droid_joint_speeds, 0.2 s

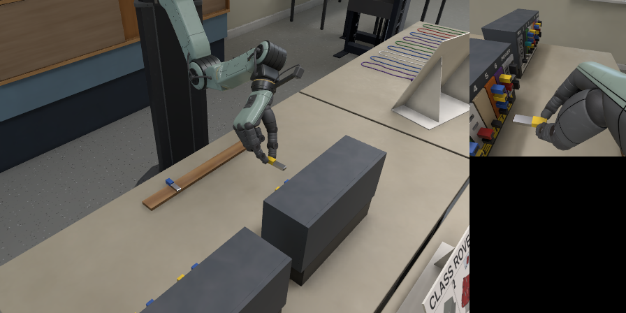R joints -32 29 95 -37 -92 87, 710 256 161, 42 28 -86, 55 -83 0, 1, tips 19 42 148, 22 69 150, 8 54 76, -13 51 68. Torso joints 617. Base. Camera 1484 90 754, -79 9 -60, 11 99 0

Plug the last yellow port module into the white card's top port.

[-0.12, 0.28, -0.39, 0.00, 0.03, 0.10, 1.00, 0.000, 0.000, 0.000, 0.000, 0.000, 0.000, 0.000, 0.000, 0.000, 0.000, 0.000, 0.000, 0.000, 0.000, 0.000, 0.00]
